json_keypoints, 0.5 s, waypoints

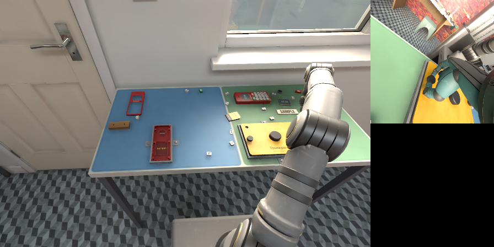R 383 -271 822, 0 0 -100, -96 27 0, 8, tips 15 25 90, 16 52 92, 6 38 53. Base. Head -3 48. Camera 19 154 1328, 67 -4 -74, -5 -100 0
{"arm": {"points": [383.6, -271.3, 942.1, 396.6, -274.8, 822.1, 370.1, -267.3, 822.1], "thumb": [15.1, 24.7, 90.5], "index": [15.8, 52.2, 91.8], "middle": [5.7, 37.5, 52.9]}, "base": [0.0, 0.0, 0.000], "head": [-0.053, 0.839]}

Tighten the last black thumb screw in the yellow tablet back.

{"arm": {"points": [381.9, -273.0, 942.7, 393.8, -261.5, 822.7, 369.7, -283.9, 822.7], "thumb": [14.6, 20.7, 89.7], "index": [15.8, 55.6, 90.9], "middle": [5.7, 37.6, 52.8]}, "base": [-0.1, 0.0, 0.000], "head": [-0.056, 0.839]}
